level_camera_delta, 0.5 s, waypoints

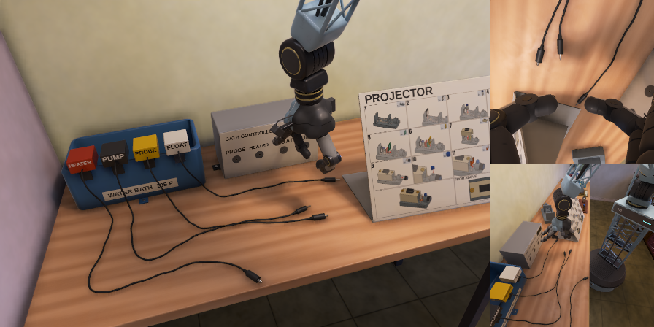R 133 495 714, 10 99 8, -46 -3 89, 35, tips 0 -32 156, 30 121 160, 0 27 160, -30 121 160. Camera 617, -4 56 82, 100 7 0

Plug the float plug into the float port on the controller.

R526546517500573500494t500502501i500504496m500497500r500504496
